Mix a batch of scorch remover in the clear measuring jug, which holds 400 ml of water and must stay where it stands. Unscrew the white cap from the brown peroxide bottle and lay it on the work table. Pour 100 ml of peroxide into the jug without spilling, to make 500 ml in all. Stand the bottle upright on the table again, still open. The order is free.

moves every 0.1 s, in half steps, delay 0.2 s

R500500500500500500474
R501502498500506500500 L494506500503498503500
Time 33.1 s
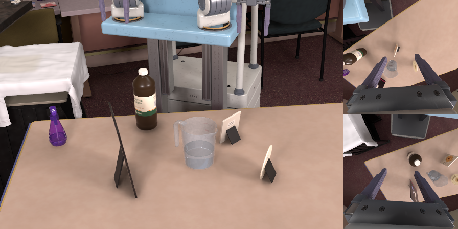C530 R440656688500600500594500465080e443568758 L558661662500600500594500465080e531568724

R504506495500516500500 L487516502506496508500
R511514491500536500500 L471534507514492517500
R517524483500556500500 L454554511522488527500
R524534478500578500500 L432576515533482539500
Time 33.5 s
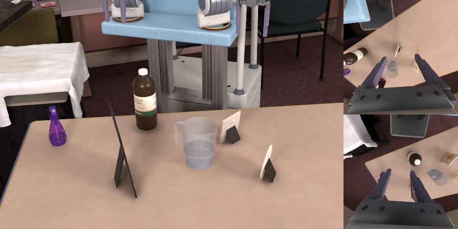C530 R440656688500600500592500460054e443568758 L557663662497600502594503467080e531568723

R528542474500598500500 L414590518541478548500
R532548472500610500500 L400596522547472556500
R536550473500616500500 L391594526550468558500
R538552474498616499500 L389586529553464558500
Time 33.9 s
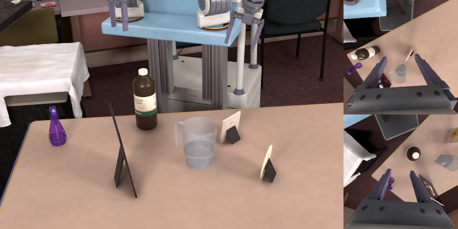C530 R444662684500600500565500424054e444569752 L545676665474595519593530480080e537570709

R538552477498616499500 L387578527554460557500
R538552480498618499500 L390570524557456554500
R538552483500618500500 L392564521558454552500
R540554484500618500500 L397560520559452548500
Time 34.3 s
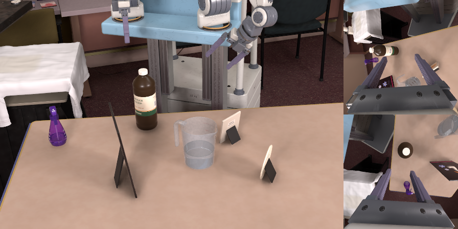C530 R450671680500600500503500400054e445569744 L526690669439571536578561513080e548581685

R540554487500618500500 L401558518560452546500
R539550488498610499500 L406558515562450542500
R533546492498600499500 L410560513563448538500
R528536495498580499500 L416564512564448533500
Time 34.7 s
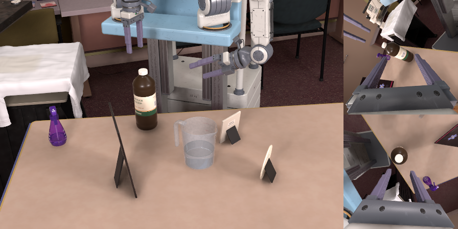C530 R458681677500600500433500426054e448572734 L507702672411532533546567559080e559609661

R518526497500556500500 L422568515566446527500
R513514498500534500500 L429574518567446523500
R507508498500518500500 L434580525568446519500
L441580529564450515500
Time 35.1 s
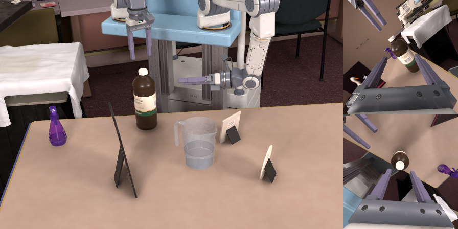C530 R461686677500600500411500454054e449573731 L494712674401508514516548586080e563631652

R500502500500504500500 L450576531559456511500
L461562527547466506500
L473546522534478503500
L486528514520488501500
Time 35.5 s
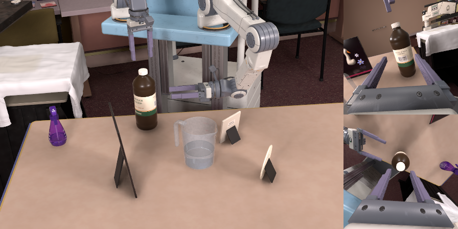C530 R462687676500600500409500460054e450574730 L484726679401499484484510598080e564666652

L492516506510492501500
L497506503506496500500
hold
L499500502
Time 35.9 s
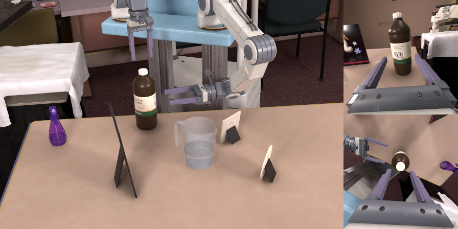C530 R462687677500600500409500460054e450574729 L482730681402500478478500598080e563673653

hold
hold
hold
R500506500 L494500498
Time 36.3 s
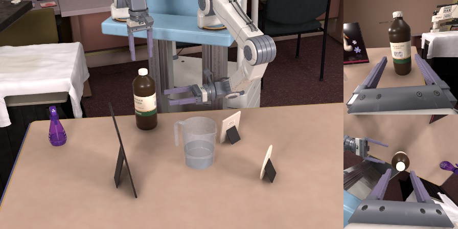C530 R462687677500600500409500460054e450574730 L482730681402500478478500598080e563673653

R500514500 L486500498
R500528503 L471500494
R500542503 L458498493
R500552503 L445498490500502500500
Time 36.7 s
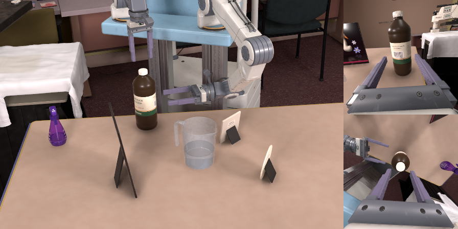C530 R462689677500600500409500460054e450574728 L480730680402500478478500598080e558673651

R499556502 L439498488
R499550502 L439500488
R499540502 L447500489
R500526500 L458500493
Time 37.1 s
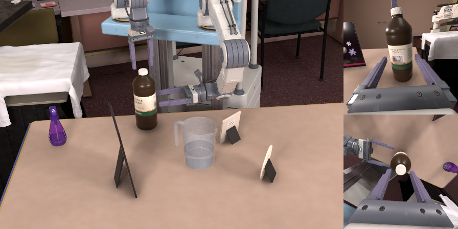C530 R462697677500600500409500460054e452577722 L470730678402500479479500598080e536672646

R502516501 L470498495
R500508500 L481498497
L488500498
L494500498
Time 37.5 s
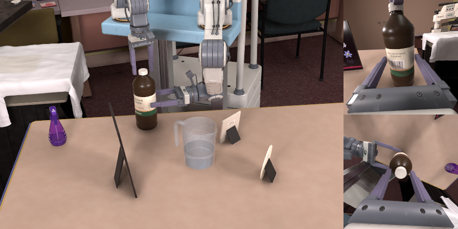C530 R462701677500600500409500460054e452578719 L464729677402500479479500598080e522672646

hold
hold
hold
R500500500500500500460 L500500500500500500460
R500500500500500500460 L500500500500500500460
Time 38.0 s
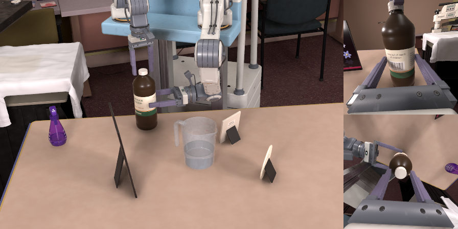C530 R462701677500600500409500460054e452578719 L463730677402500479479500598080e520671646

R500500500500500500467 L500500500500500500460
L500500500500500500490
L500500500500500500490
L500500500500500500490
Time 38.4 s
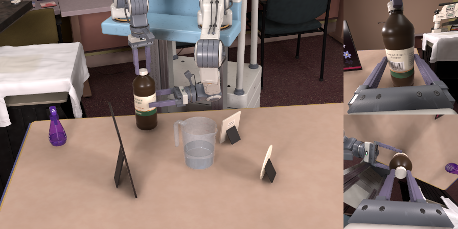C530 R462701677500600500409500460032e452578719 L463730677402500479479500598076e520671646

hold
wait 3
R500500500500484500500
R500500500500468500500
R500500500500442500500
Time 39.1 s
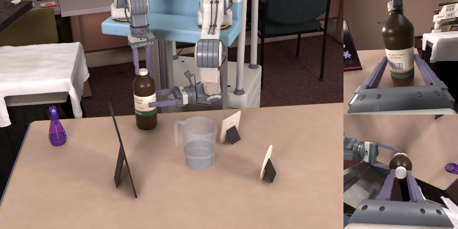C530 R462701677500600500409500459032e452578719 L463730677402500479479500598076e520671646

R500498500500420500500
R500498500500398500500
R500498500500382500500
R500498500500372500500
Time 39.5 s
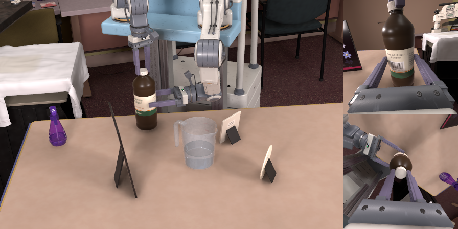C530 R462701677500600500423500436032e452578719 L463730677402500479479500598076e520671646

R502498501500370500500
R502498501500368500500
R502498501500368500500
R500498500500368500500
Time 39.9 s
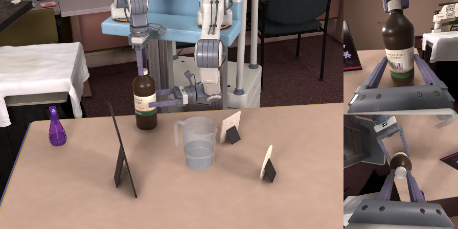C530 R462701677500600500492500400032e452578720 L463730677402500479479500598076e520672646

R500498500500368500500
R500498500500368500500
R502498501500368500500
R502498501500368500500
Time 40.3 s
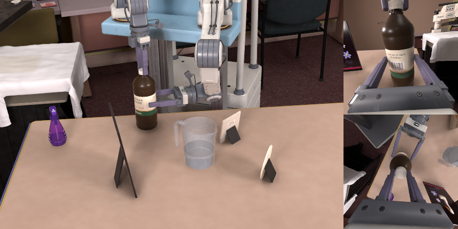C530 R462701677500600500564500423032e452578720 L463730677402500479479500598076e520671646

R502498501500368500500
R500498500500368500500
R500498500500368500500
R499498502500368500500
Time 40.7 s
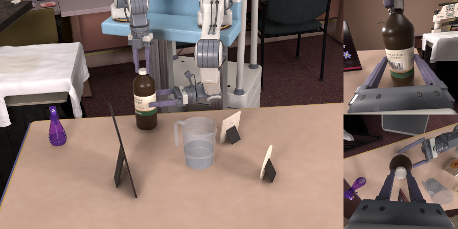C530 R462701677500600500598500479032e452578720 L463730677402500479479500598076e520672646

R499498502500368500500
R499498502500368500500
R500498500499368502500
R500498500499368502500
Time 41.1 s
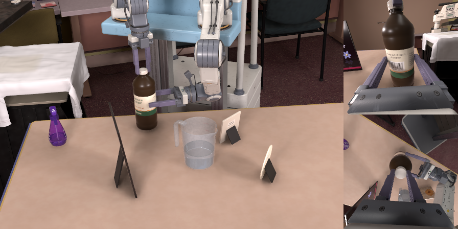C530 R462701677500600500580500561032e452578720 L463730677402500479479500598076e520671646

R500498500500368500500
R500498500500368500500
R500498500500368500500
R499498502500368500500
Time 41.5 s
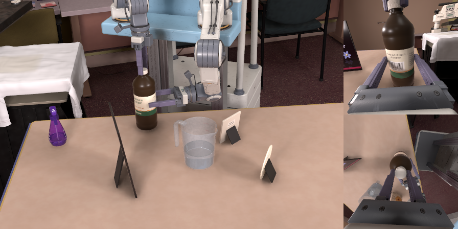C530 R462701677500600500515500599032e452578720 L463730677402500479479500598076e520671646

R500498500500368500500
R500498500500368500500
R500498500500368500500
R500498500500374500500
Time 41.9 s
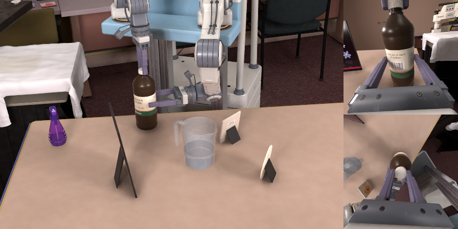C530 R462701677500600500443500582032e452578720 L463730677402500479479500598076e520671646

R500498500500382500500
R500498500500402500500
R500498500500424500500
R500500500500452500500
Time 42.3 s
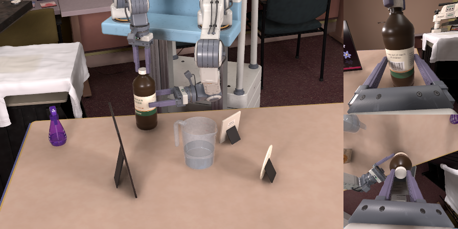C530 R462700677500600500405500531032e452578720 L463730677402500479479500598076e520671646

hold
hold
hold
hold
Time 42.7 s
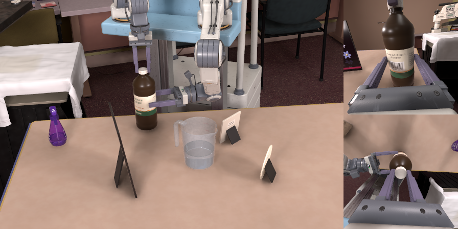C530 R462700677500600500400500497032e452578720 L463730677402500479479500598076e520671646

R500500500500500500514
hold
hold
hold
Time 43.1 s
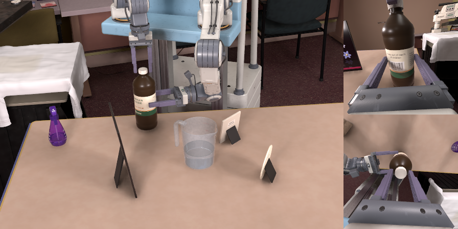C530 R462700677500600500400500496046e452578720 L463730677402500479479500598076e520671646

hold
hold
R500500500500506500500
R500500500500540500500
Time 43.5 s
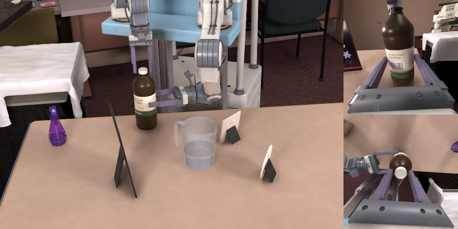C530 R462700677500600500400500496046e452578720 L463730677402500479479500598076e520671646

R500500500500576500500
R500498500498604499500
R500498500498616499500
R500500500500620500500
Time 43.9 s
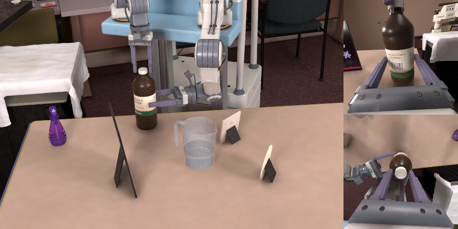C530 R462700677500600500405500530046e452578720 L463730677402500479479500598076e520671646

R500500500500614500500
R500500500500582500500
hold
hold
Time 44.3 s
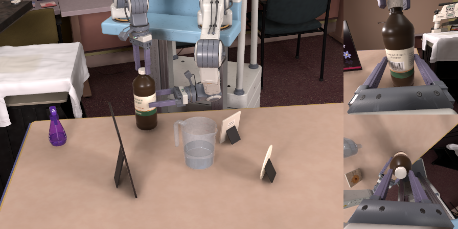C530 R462700677500600500437500578046e452578720 L463730677402500479479500598076e520671646

hold
hold
hold
R500500500500500500460
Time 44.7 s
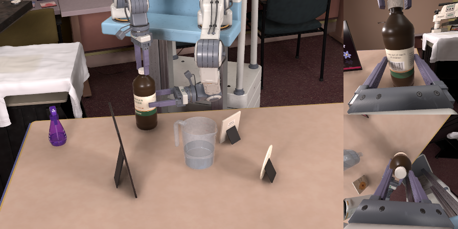C530 R462700677500600500447500585046e452578720 L463730677402500479479500598076e520671646

R500500500500500500460
R500500500500500500460
R500500500500500500490
R500500500500500500490
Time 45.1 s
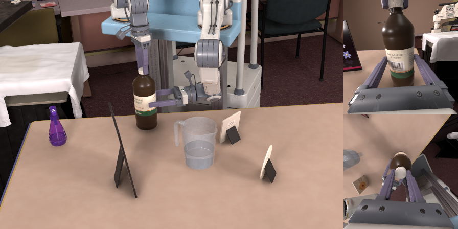C530 R462700677500600500447500585032e452578720 L463730677402500479479500598076e520671646

R500500500500500500490
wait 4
R500500500500488500500
R500500500500474500500
R500500500500454500500
R500500500500436500500
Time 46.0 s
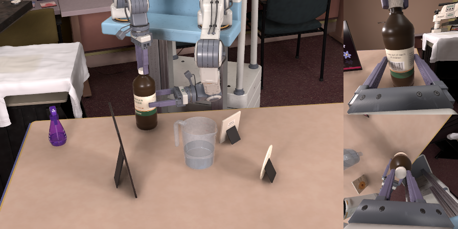C530 R462700677500600500442500582032e452578720 L463730677402500479479500598076e520671646

R500500500500418500500
R500500500500406500500
R500500500500404500500
R500500500500408500500
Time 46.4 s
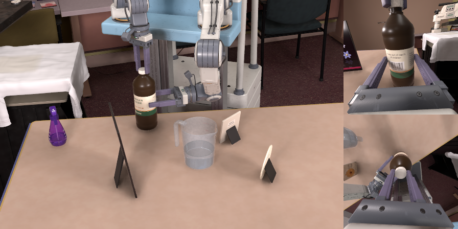C530 R462700677500600500414500550032e452578720 L463730677402500479479500598076e520671646

R500500500500422500500
R500498500500438500500
R500496500500462500500
R500492500
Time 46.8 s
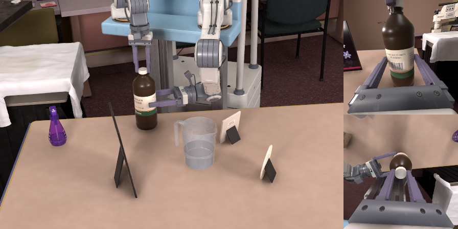C530 R462700677500600500400500509032e452578720 L463730677402500479479500598076e520671646

R500492500500494500500
hold
hold
hold
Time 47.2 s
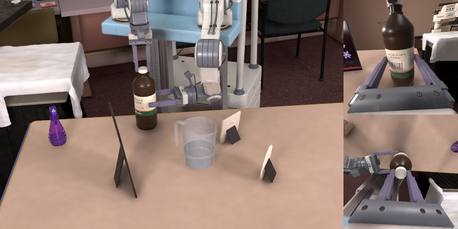C530 R462699677500600500400500497032e452577721 L463730677402500479479500598076e520671646

R500494500
R497486500500502500500
R490478494500508500500
R477476483500518500500
R459478465500534500500
